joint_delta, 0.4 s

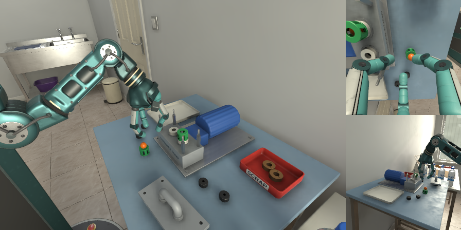R joints -54 9 112 -22 -88 -150, 342 288 110, 0 0 -100, -95 -30 0, 40, tips 0 -29 153, 24 14 153, -25 14 152. Torso joints 781. Base. Camera 590 -107 435, -32 79 -52, 94 34 -6

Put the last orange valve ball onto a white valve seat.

R462444486474548563500t500501500i500500500m500500500 B500500500
